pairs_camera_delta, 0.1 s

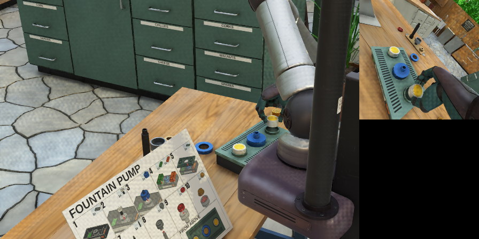R 300 -5 1797, 3 86 51, -99 -5 15, 31, tips 16 22 124, 24 68 125, 6 69 126, -10 35 65, -19 36 59. Base. Camera 1017, -4 -86 -50

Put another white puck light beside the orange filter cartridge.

position x=+1 y=+10 z=+5 rotation rx=+0.4 ry=-0.1 rz=+0.1 grip=-15 thumb thumb_x=+3 thumb_y=+35 thumb_z=-13 index index_x=-3 index_y=-17 index_z=-6 middle middle_x=-1 middle_y=-18 middle_z=-7 ring ring_x=+0 ring_y=+0 ring_z=+0 little little_x=+1 little_y=+0 little_z=+0 | base forward=+0 left=+0 turn_left=+0.0
